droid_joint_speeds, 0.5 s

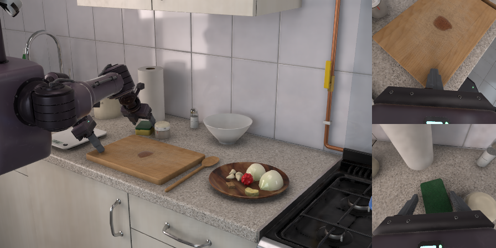R joints 90 -13 -115 38 -44 -7 -48, 730 109 39, 62 17 -77, 26 -97 0, 82. L joints 62 49 -70 124 -66 -24 -82, 436 50 37, 31 -42 -86, -80 -60 0, 0. Torso joints 745. Camera -578 -1154 668, 74 59 -33, 62 -79 -2

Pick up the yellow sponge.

[-0.06, -0.04, -0.03, -0.10, 0.04, 0.01, -0.03, 0.25, 0.00, 0.00, 0.00, 0.00, 0.00, 0.00, 0.00, 1.00, 0.000]
